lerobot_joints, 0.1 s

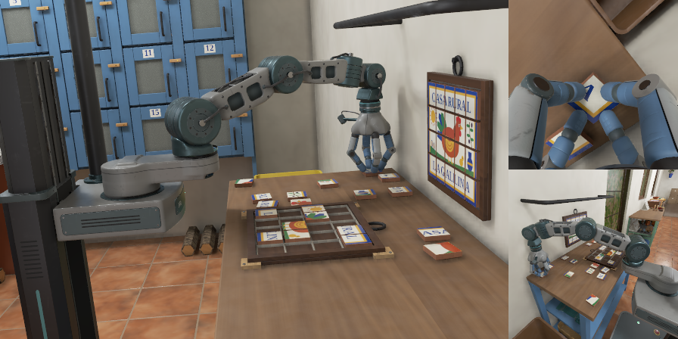R joints 0 -25 63 40 -1 77 24, 712 232 848, 0 0 -100, 100 4 0, 31, tips 0 -25 157, 25 0 157, 0 24 157, -24 0 157. Torso joints 540. Base. Camera 354 -1337 1224, 1 97 -22, 100 -3 -8
{"j1.pos": 0.1, "j2.pos": -25.4, "j3.pos": 63.0, "j4.pos": 40.1, "j5.pos": -0.7, "j6.pos": 76.6, "j7.pos": 23.7, "grip.pos": 19, "thumb_x.pos": 0.0, "thumb_y.pos": -25.4, "thumb_z.pos": 156.8, "index_x.pos": 25.1, "index_y.pos": 0.0, "index_z.pos": 157.1, "middle_x.pos": 0.0, "middle_y.pos": 24.4, "middle_z.pos": 157.1, "ring_x.pos": -24.1, "ring_y.pos": 0.0, "ring_z.pos": 157.0, "t1.pos": 540.3, "forward.pos": 0.0, "left.pos": 0.0, "turn_left.pos": 0.0}

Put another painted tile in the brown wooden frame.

{"j1.pos": -0.1, "j2.pos": -25.3, "j3.pos": 63.0, "j4.pos": 40.0, "j5.pos": -0.8, "j6.pos": 76.9, "j7.pos": 23.7, "grip.pos": 9, "thumb_x.pos": 0.0, "thumb_y.pos": -17.3, "thumb_z.pos": 154.5, "index_x.pos": 14.0, "index_y.pos": 0.0, "index_z.pos": 152.4, "middle_x.pos": 0.0, "middle_y.pos": 13.8, "middle_z.pos": 152.4, "ring_x.pos": -13.4, "ring_y.pos": 0.0, "ring_z.pos": 152.3, "t1.pos": 540.2, "forward.pos": 0.0, "left.pos": 0.0, "turn_left.pos": 0.0}
